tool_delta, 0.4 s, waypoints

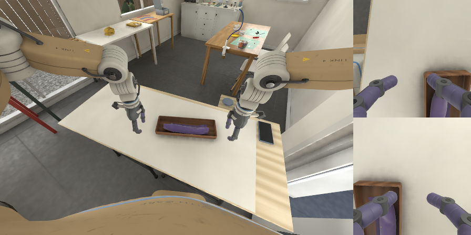R 236 468 292, 0 100 1, -10 1 -99, 40, tips 0 -29 146, 0 28 147. L -166 469 328, 1 100 1, 10 -1 100, 40, tips 0 29 146, 0 -28 147. Base. Camera 598, 0 78 62, 100 0 0

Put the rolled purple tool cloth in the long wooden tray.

R508508497499500500499i500501500 L509492497501500500499t500500500i500500500 B500500500
